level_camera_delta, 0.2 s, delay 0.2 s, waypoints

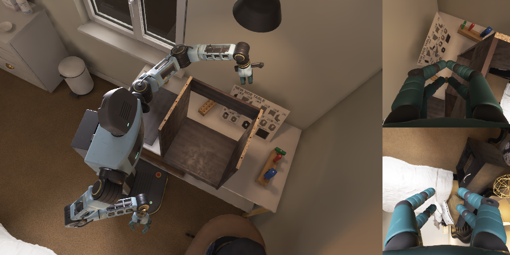R -163 1509 50, -10 87 -49, 98 0 -21, 40, tips 19 -28 131, 19 28 131, -19 28 131, -19 -28 131. L 389 1081 758, 40 92 -5, -13 0 -99, 0, tips 19 7 130, 19 -7 130, -19 -9 131, -19 11 131. Base. Camera 2448, 7 91 40, 100 -8 0

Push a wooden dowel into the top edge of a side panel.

R499501499500500500501t500500500i500500500m500501500r500499500 L540450360500527499501t500499500i500503498m500504498r500496498 B499500500
